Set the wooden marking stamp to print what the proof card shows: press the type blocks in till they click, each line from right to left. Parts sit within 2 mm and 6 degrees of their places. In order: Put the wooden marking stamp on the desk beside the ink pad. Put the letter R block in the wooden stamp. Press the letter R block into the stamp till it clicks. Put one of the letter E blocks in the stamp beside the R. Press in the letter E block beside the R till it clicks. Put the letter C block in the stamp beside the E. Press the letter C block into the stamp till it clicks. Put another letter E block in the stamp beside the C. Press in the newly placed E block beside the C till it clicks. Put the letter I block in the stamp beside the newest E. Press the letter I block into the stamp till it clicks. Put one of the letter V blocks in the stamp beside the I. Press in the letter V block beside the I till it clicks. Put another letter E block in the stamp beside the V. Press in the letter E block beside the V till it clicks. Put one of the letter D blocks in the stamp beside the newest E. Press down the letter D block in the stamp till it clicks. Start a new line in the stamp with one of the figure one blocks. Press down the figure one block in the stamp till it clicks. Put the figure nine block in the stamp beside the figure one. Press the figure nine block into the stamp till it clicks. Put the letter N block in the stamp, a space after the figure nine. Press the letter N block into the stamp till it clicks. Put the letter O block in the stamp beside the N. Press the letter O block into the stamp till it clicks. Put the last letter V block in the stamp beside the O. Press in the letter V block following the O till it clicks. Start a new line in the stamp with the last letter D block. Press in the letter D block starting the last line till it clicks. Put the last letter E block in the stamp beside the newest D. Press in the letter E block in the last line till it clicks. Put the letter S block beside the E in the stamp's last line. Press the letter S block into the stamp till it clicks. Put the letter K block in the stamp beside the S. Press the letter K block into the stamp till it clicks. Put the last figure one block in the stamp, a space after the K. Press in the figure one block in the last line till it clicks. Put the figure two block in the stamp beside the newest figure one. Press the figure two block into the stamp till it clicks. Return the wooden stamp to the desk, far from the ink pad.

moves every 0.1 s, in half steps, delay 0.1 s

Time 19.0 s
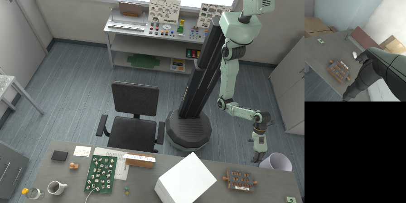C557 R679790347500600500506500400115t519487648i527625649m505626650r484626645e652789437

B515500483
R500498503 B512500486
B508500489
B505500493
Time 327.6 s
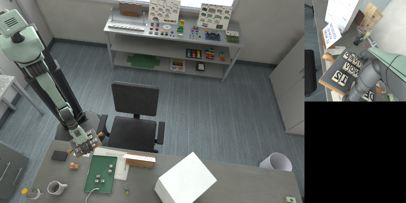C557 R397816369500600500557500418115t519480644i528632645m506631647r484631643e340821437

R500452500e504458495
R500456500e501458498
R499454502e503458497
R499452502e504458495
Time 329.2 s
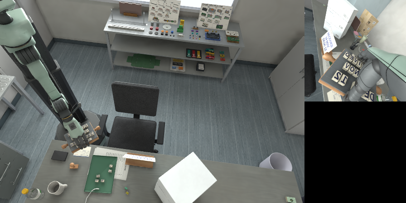C557 R397792369500600500557500418115t519480644i528631645m506631647r484631643e339796438

B500500501
Rt498521504 B500500503
B499500507
B499500511
B498500515
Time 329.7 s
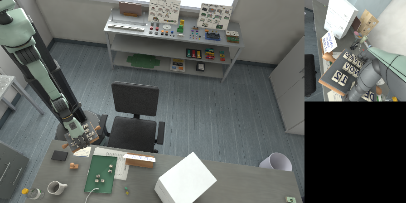C557 R398792369500600500557500418115t519480644i528631645m506631647r484631643e339796438

B498500518
B498500521
B498500524
B497500528
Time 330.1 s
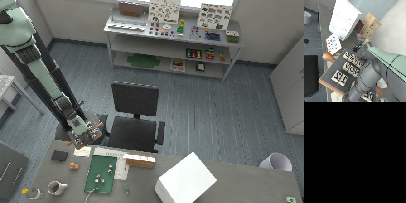C557 R404792376500600500562500422115t520480644i528631645m506631647r484631644e341796441

R500492503 B497500531
B496500534
B496500537
B496500540
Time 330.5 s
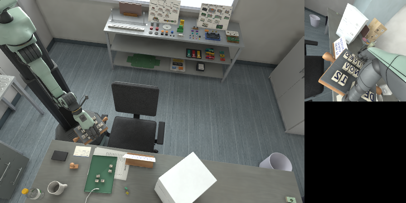C557 R412791387500600500570500428115t520480644i528631645m506631647r484631644e343796446

R499494502500498500500 B496500543
B495500545
B495500548
B494500551
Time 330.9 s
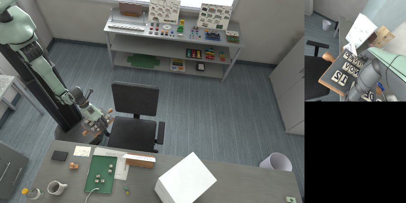C557 R422792402500600500579500439115t520480644i528631645m506631647r484631644e346796452

R499492502 B494500553
B494500555
B494500558
Rt496520503i499479505m499488501 B494500560
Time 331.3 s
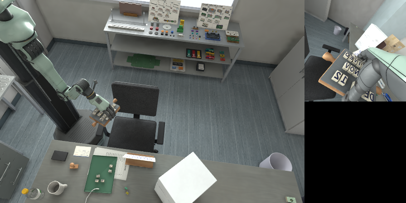C557 R431792424500600500588500453115t520480644i528631645m506631647r484631644e347796460

R499492502 B494500562
B493500564
B493500565
B493500566
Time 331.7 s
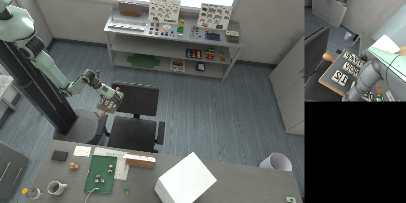C557 R436792450500600500596500470115t519480643i527631645m505631647r484631644e348796469

B493500568
B492500569
B492499570
B493499571
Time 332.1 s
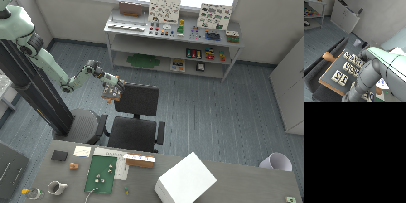C557 R437792478500600500600500491115t519479643i527631645m505631647r484631644e346796479

B493499572
B492499572
B492499572
B492499572
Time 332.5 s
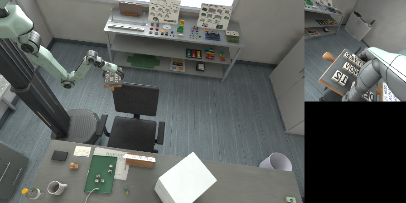C557 R431792508500600500599500513115t519479643i527631645m505631647r484631644e342796489

B492499572
B493499571
B493499571
B492499571
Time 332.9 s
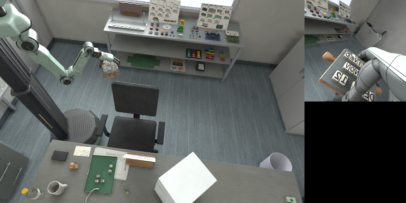C557 R418791536500600500594500534115t519479643i527631645m505631647r484631644e335796498

Rt495520504i501479505m501488502r501495501 B492499570
B493499569
B493499568
B493499567
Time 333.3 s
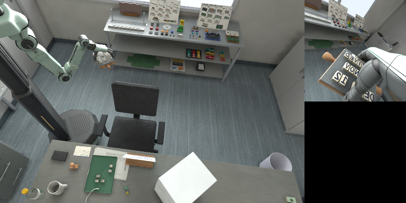C557 R400791560500600500584500554115t518478643i528630646m506630648r485630643e328796505

Ri499482505r500496501 B493499565
B494499563
B494499562
B494499561
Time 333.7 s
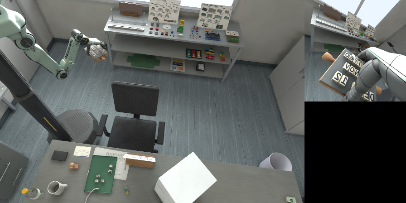C557 R379791578500600500572500569115t518479643i528630646m506630648r485631643e319796510

Rt498521504i499480505 B494499558
B494499556
B494499554
B495499551
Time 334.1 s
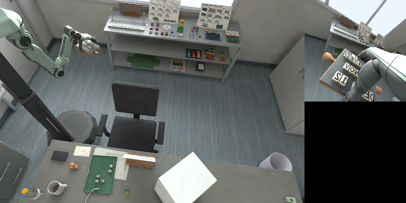C557 R358792590500600500559500581115t518479643i528630646m506630648r485631643e311796513

B495499549
Rt499521504 B495499547
B496499544
B496499541
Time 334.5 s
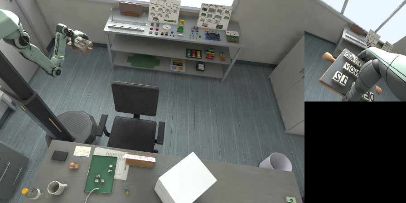C557 R339792598500600500546500589115t519479643i528630646m506630648r485631643e304796514

B496499538
R501492498 B497499535
B497499532
R501494498 B497499529
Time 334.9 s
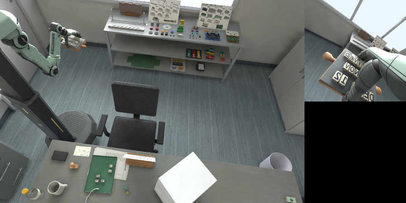C557 R324791601500600500536500593115t519479643i528630646m506630648r485631643e299796514

B498499525
B498499522
B498499520
B499499516
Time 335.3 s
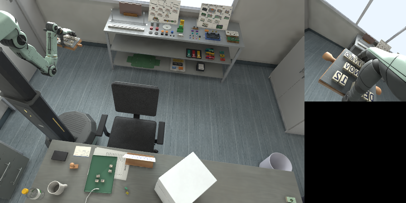C557 R313792603500600500528500596115t519479643i528630646m506630648r485631643e296796514

R501492498 B499499512
B499499509
B499499505
hold
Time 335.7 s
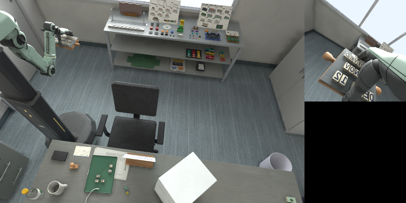C557 R309791603500600500525500597115t519479643i528630646m506630648r485631643e294796514

hold
hold
B500500500
B502500499
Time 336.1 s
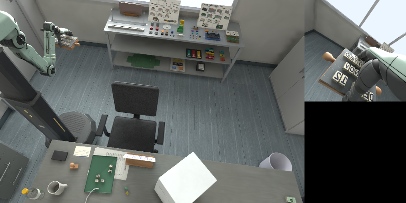C557 R309791603500600500525500597115t519479643i528630646m506630648r485631643e294796514

B505500497
B508500495
B511500495
B515500493
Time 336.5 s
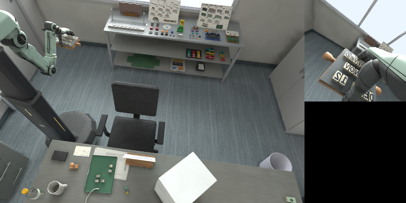C557 R312791606500600500527500596115t519479643i528630646m506630648r485631643e296796517

B518500492
B521500490
B524500488
B527500487
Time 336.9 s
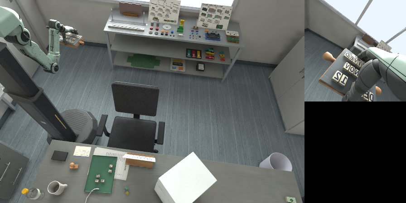C557 R321791613500600500531500595115t519479643i528630646m506630648r485630643e301796525

B530500486
B533500483
B536500481
B539500478
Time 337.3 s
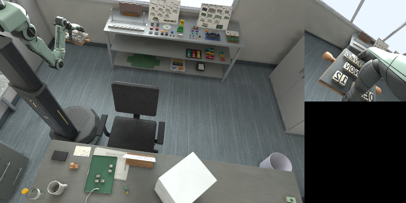C557 R332791623500600500536500593115t519479643i528630646m506630648r485630643e306796534

B541500476
R501494498 B544500473
B546500471
B548499468
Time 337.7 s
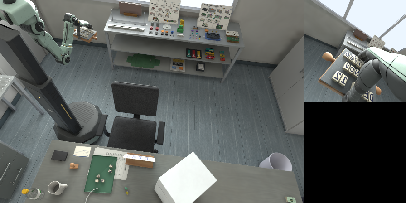C557 R352791638500600500545500590115t519479643i528630646m506630648r485630643e320796553

B551499465
B553499465
B555499464
B557498461
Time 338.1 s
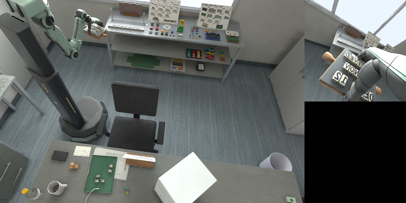C557 R377791652500600500554500584115t519479643i528630646m506630648r485630643e335796571

R501492498 B558498460
Rt499521504i500480505m499488502r499496501 B560498460
B561498460
B563498458
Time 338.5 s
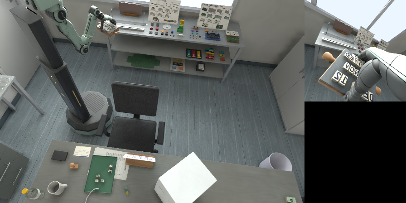C557 R407791664500600500564500577115t520479643i528630646m505630648r484630643e356796590

B564498457
B565497456
R501494498t497521504 B566497456
B567497457
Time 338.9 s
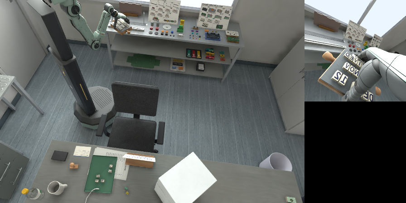C557 R441791673500600500574500568115t521479643i528630646m505630648r484630643e380796606

B567497457
B568497456
Rt496521504m500489501 B568497456
B568497456
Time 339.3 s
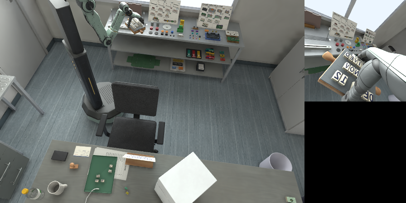C557 R477791678500600500582500557115t521479643i528630646m505630648r484630643e407796620

B568497456
B568497456
B567497456
Rt495521504r501497501 B566497456
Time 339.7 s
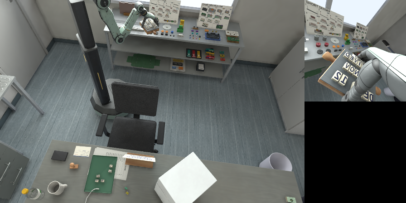C557 R513791678500600500589500545115t520479643i528630646m505630648r484630643e437796630

B566497457
B565497458
B564497459
B563497460
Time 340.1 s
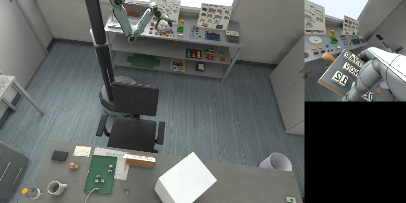C557 R548791673500600500595500533115t519479643i528630646m506630648r484631643e466796636

B562497461
B560497462
B558497463
B556498465
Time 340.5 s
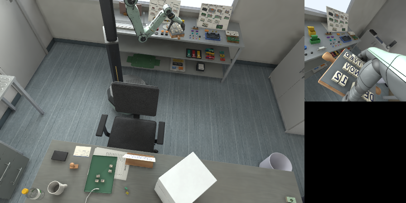C557 R580792664500600500598500520115t518479643i528630646m506630648r484631643e493796638

B555498467
B553498467
Rt498521504r500495501 B551498469
B548498471
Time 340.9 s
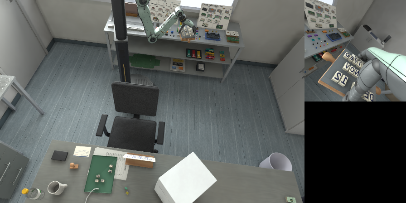C557 R606792653500600500600500510115t518479643i528630646m506630648r484631643e517796636

B546498473
B544499475
Rr500497501 B542499477
B539499477
